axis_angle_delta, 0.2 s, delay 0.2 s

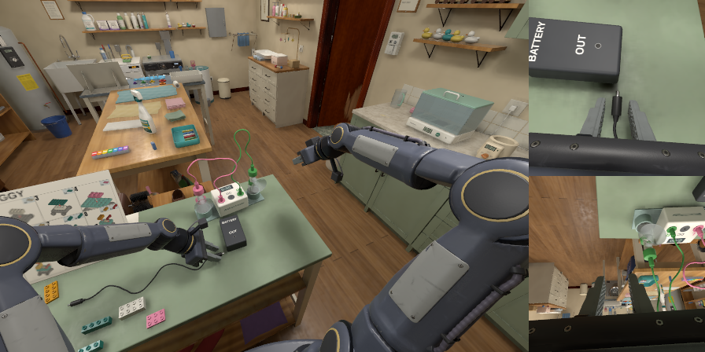R 577 -334 277, 69 17 -70, -25 97 0, 30. L 474 11 21, 3 -57 -82, -100 -5 0, 31. Base. Camera 54 -28 691, 73 -24 -64, -32 -95 0

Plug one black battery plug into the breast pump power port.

right position: 0.0 0.0 0.0
left position: 0.0 0.1 -0.5; rotation: 0.31 -0.78 0.54 0.1; gripper: 0.0
base: 0.0 0.0 0.0
